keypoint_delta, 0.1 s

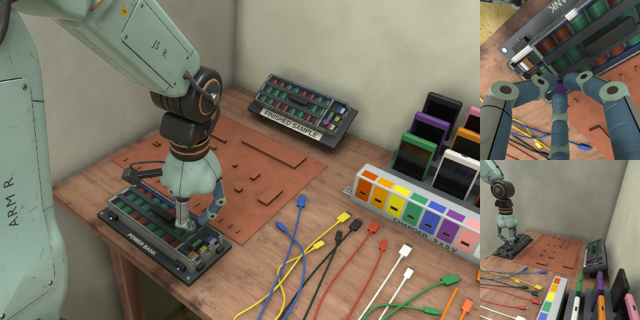R -60 543 521, 0 100 1, 26 -1 97, 10, tips 0 -12 147, 11 6 146, -13 7 146. Camera 608, 2 62 78, 100 -4 0

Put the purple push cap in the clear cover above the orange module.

R496500472502500508496500488t500502498i497498498m503499498
